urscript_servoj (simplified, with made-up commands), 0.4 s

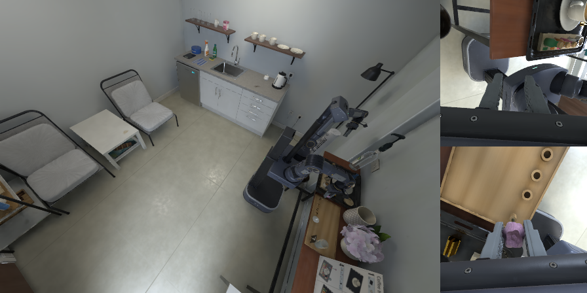R joints -43 -7 -30 124 -36 68 87, 317 -260 1107, 9 -15 -98, -86 -50 0, 27. L joints 12 7 -34 78 15 106 -44, 321 417 1216, 0 -57 -82, 0 -82 57, 31. Torso joints 584. Base. Camera -259 -1094 2167, -27 55 -79, 83 54 9
right: servoj([-0.7423, -0.1196, -0.5230, 2.1625, -0.6198, 1.1855, 1.5194])
right: rq_move(193)
left: servoj([0.2119, 0.1301, -0.5959, 1.3642, 0.2593, 1.8531, -0.7593])
left: rq_move(184)
set_torso([0.584])
set_base([0.000, 0.000, 0.0000])

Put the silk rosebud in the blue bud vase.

right: servoj([-0.8627, -0.1480, -0.5130, 2.0239, -0.5832, 1.3782, 1.5017])
right: rq_move(198)
left: servoj([0.2128, 0.1311, -0.5963, 1.3649, 0.2598, 1.8518, -0.7610])
set_base([0.000, 0.000, -0.0003])
